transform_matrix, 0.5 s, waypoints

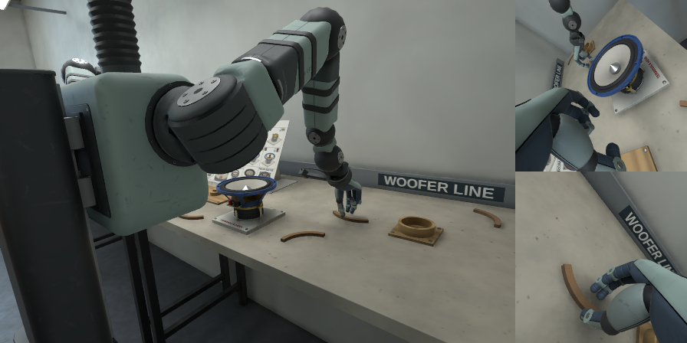R 564 -142 28, 1 0 -100, 100 -10 1, 22, tips 12 22 104, 20 57 106, 6 57 105, -8 34 56. L 412 289 171, 1 0 -100, -34 94 0, 27, tips 13 -12 91, 13 -66 92, 5 -37 62, -9 -34 55. Base. Camera -172 -507 351, 70 67 -23, 68 -73 -7
right matrix: 0.098 0.995 0.013 0.564 0.995 -0.098 -0.002 -0.142 -0.001 0.013 -1.000 0.028; gripper: 0.022; thumb: 0.012 0.022 0.104; index: 0.020 0.057 0.106; middle: 0.006 0.057 0.105; ring: -0.008 0.034 0.056
left matrix: -0.940 -0.341 0.011 0.412 -0.341 0.940 0.002 0.289 -0.011 -0.002 -1.000 0.171; gripper: 0.027; thumb: 0.013 -0.012 0.091; index: 0.013 -0.066 0.092; middle: 0.005 -0.037 0.062; ring: -0.009 -0.034 0.055
base: 0.000 0.000 0.000

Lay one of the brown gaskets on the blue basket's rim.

right matrix: 0.089 0.996 0.012 0.565 0.996 -0.089 -0.003 -0.142 -0.002 0.012 -1.000 0.011; thumb: 0.013 0.022 0.104; middle: 0.006 0.057 0.106
left matrix: -0.940 -0.341 0.011 0.412 -0.341 0.940 0.003 0.289 -0.011 -0.001 -1.000 0.171; index: 0.013 -0.066 0.091; ring: -0.009 -0.033 0.055
